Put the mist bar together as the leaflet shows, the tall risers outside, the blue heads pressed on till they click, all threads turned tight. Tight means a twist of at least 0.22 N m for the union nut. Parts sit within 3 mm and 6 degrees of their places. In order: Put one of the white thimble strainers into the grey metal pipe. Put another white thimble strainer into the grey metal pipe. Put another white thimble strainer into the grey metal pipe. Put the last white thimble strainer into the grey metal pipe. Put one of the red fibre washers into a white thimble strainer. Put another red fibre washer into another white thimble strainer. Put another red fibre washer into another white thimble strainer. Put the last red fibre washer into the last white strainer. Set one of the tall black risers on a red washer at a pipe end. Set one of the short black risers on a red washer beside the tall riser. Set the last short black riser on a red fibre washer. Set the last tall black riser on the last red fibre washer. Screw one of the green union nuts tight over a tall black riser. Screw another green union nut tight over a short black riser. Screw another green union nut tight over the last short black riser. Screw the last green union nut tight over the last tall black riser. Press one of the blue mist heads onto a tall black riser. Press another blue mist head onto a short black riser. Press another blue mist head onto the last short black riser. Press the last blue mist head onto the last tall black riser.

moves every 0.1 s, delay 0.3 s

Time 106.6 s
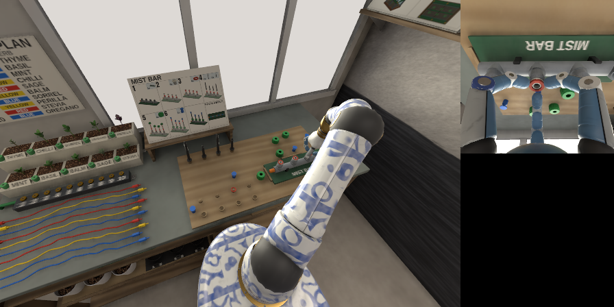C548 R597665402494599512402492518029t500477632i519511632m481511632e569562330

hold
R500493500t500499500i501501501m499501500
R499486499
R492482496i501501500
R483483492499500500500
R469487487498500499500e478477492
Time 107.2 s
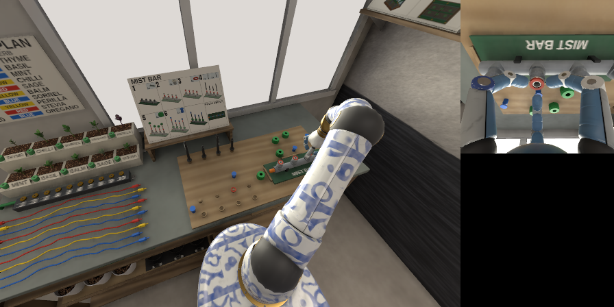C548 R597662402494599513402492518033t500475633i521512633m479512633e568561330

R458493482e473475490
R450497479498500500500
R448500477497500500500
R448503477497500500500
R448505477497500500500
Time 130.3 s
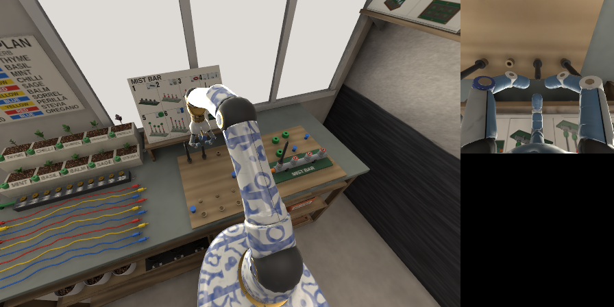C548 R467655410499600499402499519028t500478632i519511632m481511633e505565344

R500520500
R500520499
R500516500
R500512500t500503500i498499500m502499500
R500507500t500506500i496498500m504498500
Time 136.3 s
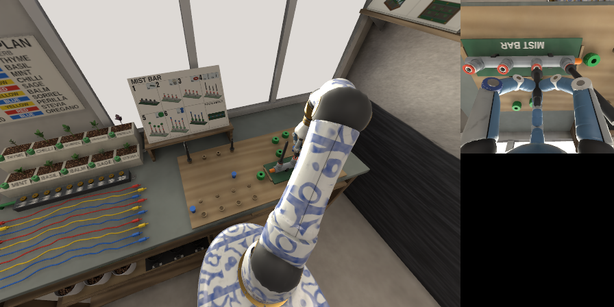C548 R578650395498600499402498519008t500488632i510506632m490506632e554550327

R500506500
R500505500
R500505500
R500505500
R500504500
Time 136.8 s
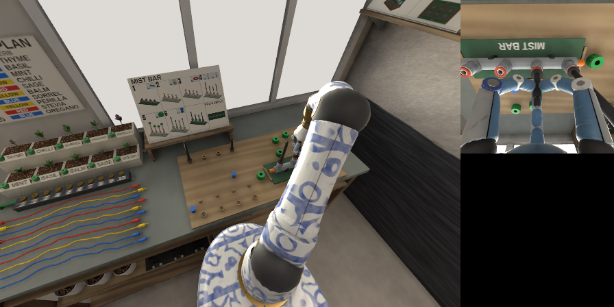C548 R578652395498600499402499519008t500488632i510506631m489505632e554551328

R500503499
hold
hold
hold
Rt500502499i496498498m504498498
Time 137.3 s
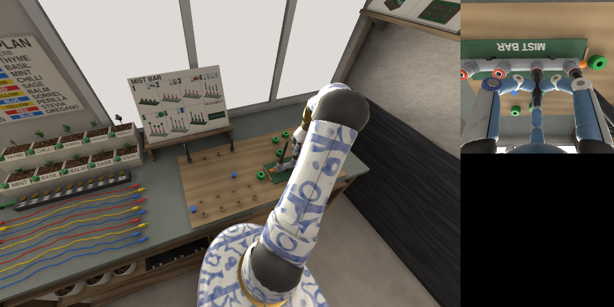C548 R578654395498600499402499519008t500488632i510506631m489505632e554551329

Rt500500501i499500500m501500500
Rt500499500i501500500m499500500
Rt500498500i502501500m499501500
Rt500498500m498501500
Rt500497500i502501500m498501500
Ri502501500
Ri502501500m498501500
R500494500t500496500i505503500m496503500
R500485500t500495500m496503500
R500471500i505503501m496503501
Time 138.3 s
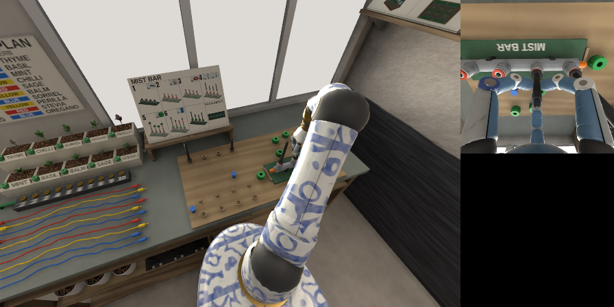C548 R578654395498600499402499519015t500484632i513508632m486507632e554551329

R500456500t500497501
R496449502m498501500
R490451504t500499500
R479461508
R466475513
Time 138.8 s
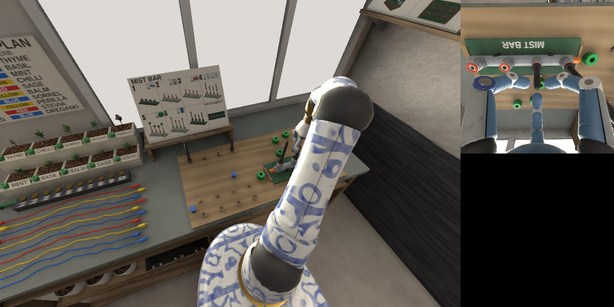C548 R578637395499600500402499519028t500478633i519511632m481511633e551546324

R456490517
R451503518
R451511518
R451515518
R452518518
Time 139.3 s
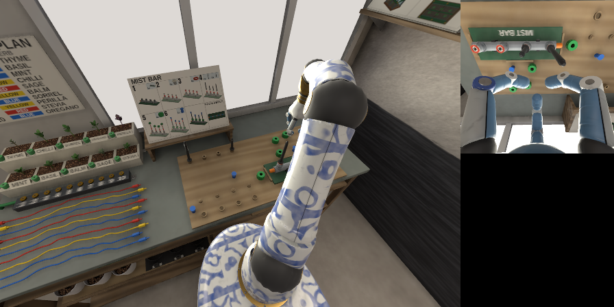C548 R562626401499600499402499519029t500478632i519511633m481511632e544545325

R453521518
R454523518501500500500
R454524517
R455524517
R456525517
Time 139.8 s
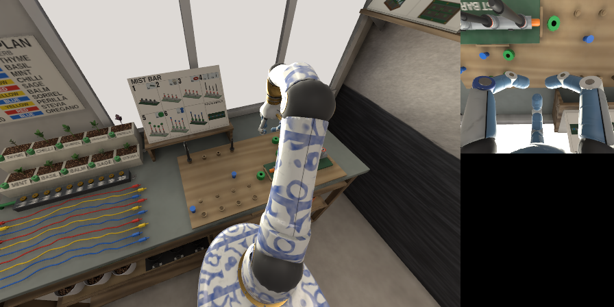C548 R535637411499600499402499519029t500478632i519511633m481511632e535550334

R457526516
R458526516
R464522514
R473517510
R484510505
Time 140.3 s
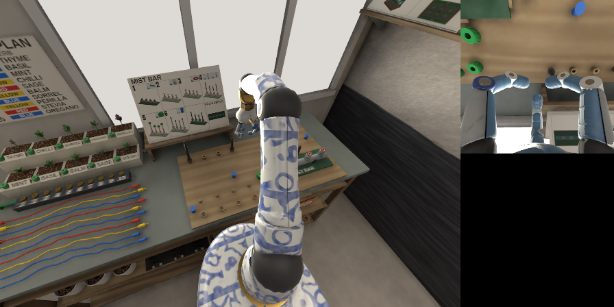C548 R514649419499600499402499519029t500478632i519511633m481511632e525561344

R493505502
R499501501
hold
hold
hold
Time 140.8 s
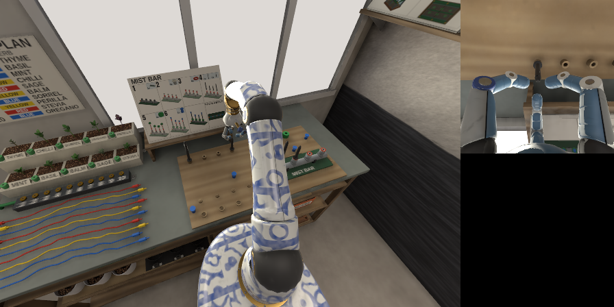C548 R504655423499600499402499519029t500478632i519511633m481511632e521566348

R499504500
R497510501
R498516501
R499520500
R500521500
R500520499
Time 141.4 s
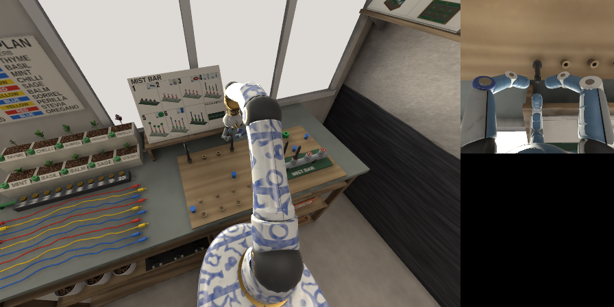C548 R503659423499600499402499519029t500478632i519511633m481511632e521568349

R500516500
R500511500t500503500i498498500m502499500
R500507500t500505500i496497500m504498500
R500504500
Rt500504500i496498500m504498500
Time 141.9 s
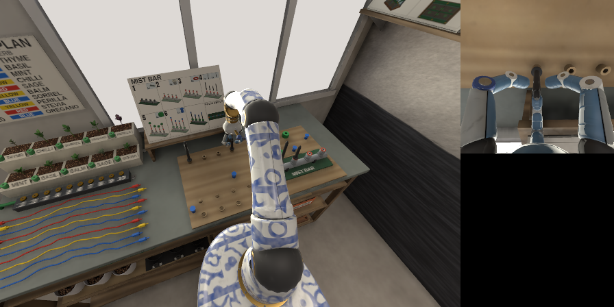C548 R503668423499600499402499519029t500478632i519511633m481511632e521572351

Rt500503500i495498500m504498500
Rt500503500i496498500m504498500
Rt500504500i496497500m504498500
Rt500504500i496497500m504498500
Rt500504500i496497500m504497500
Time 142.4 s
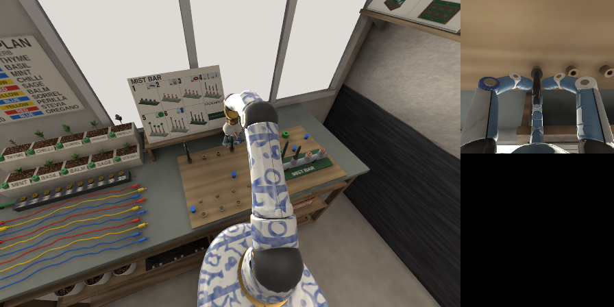C548 R503669423499600499402499519016t500484632i513508633m486508632e521572351

Rt500500499i498499498m502499498
Rt500503497i495497495m505497496
Rt500505495i492496492m508495493
Rt500506496i491495494
Ri492496495
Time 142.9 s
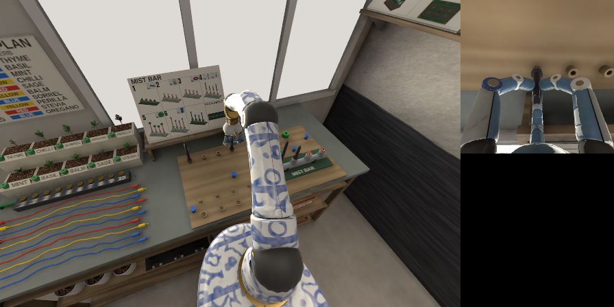C548 R503669423499600499402499519009t500487632i510506633m489506632e521572351

hold
R500496500
R500491500
R500484499
R502480500
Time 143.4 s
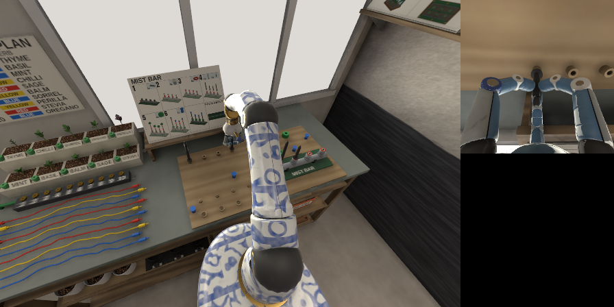C548 R503669423499600499402499519008t500487632i510505632m489506632e521572351

R510480503
R520483506
R534484507
R546483505
R552483502
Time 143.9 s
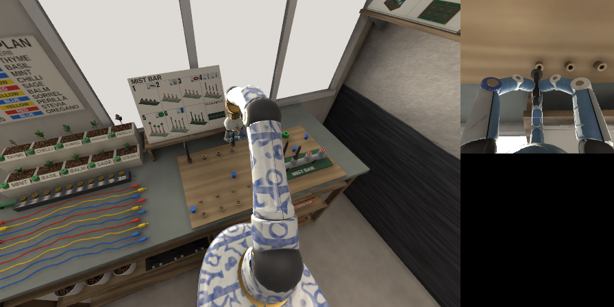C548 R509659425499600499402499519008t500487632i510505632m489506632e523569349

R554485500
R554487496
R554487493
R553488490
R553489488499500499500
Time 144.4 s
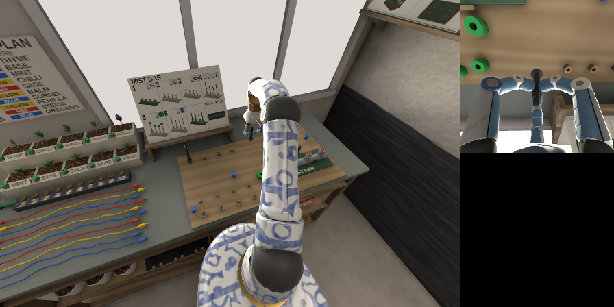C548 R533652425498600500402498519008t500487632i510505632m489506632e535565347

R552490486
R552490485
R552491482
R551492480
R550493478
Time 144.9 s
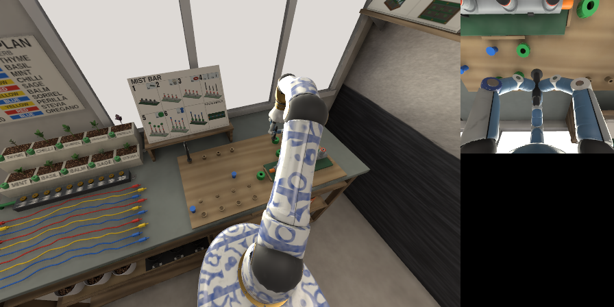C548 R564646418499600499402499519008t500487632i510505632m489506632e548562342

R549494478
R547496477i493495495
R543498477
R533501481
R521504487
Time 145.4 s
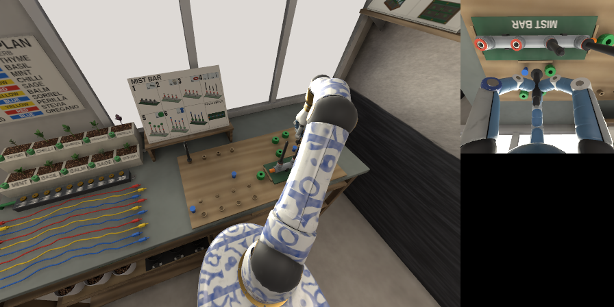C548 R587643408499600499402499519008t500487632i510505632m489506632e559559334

R510503493
R503501498
hold
hold
R499504501
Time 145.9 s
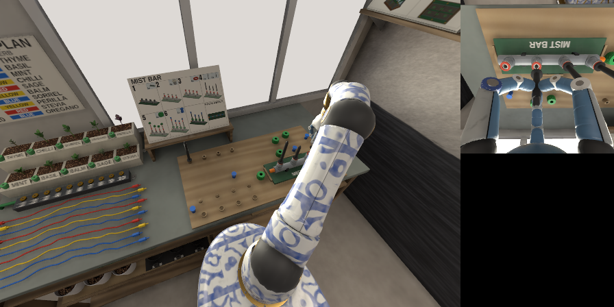C548 R597644402499600499402499519008t500487632i510505632m489506632e563559331

R499508501
R499511501
R500510500
R500509500
R500508500
